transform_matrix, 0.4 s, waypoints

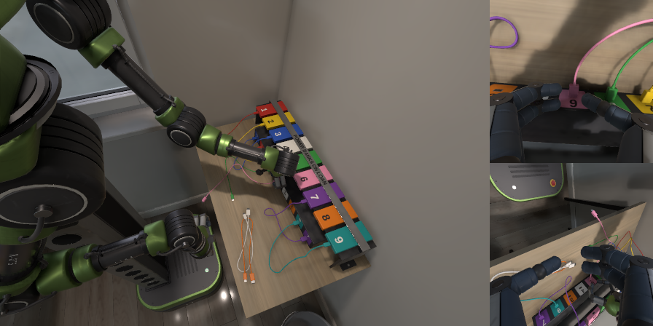R 231 -158 120, 24 53 -81, 0 84 55, 25, tips 0 -22 129, 12 20 130, -12 20 131. L 552 -14 56, 7 -1 -100, 1 100 0, 25, tips 0 22 129, 12 -21 131, -12 -21 131. Base. Camera 254 -455 910, 20 54 -82, 94 -33 1
right matrix: -0.971 -0.005 0.240 0.231 0.128 0.838 0.531 -0.158 -0.204 0.546 -0.813 0.120; gripper: 0.025; thumb: 0.000 -0.022 0.129; index: 0.012 0.020 0.130; middle: -0.012 0.020 0.131
left matrix: -0.998 0.005 0.070 0.552 0.005 1.000 -0.005 -0.014 -0.070 -0.005 -0.998 0.056; gripper: 0.025; thumb: 0.000 0.022 0.129; index: 0.012 -0.021 0.131; middle: -0.012 -0.021 0.131
base: 0.000 0.000 0.000

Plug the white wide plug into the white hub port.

right matrix: -0.971 -0.005 0.241 0.231 0.128 0.838 0.531 -0.158 -0.204 0.546 -0.812 0.120
left matrix: -0.995 -0.005 0.100 0.497 -0.016 0.993 -0.116 0.017 -0.099 -0.117 -0.988 0.096; thumb: 0.000 0.021 0.129
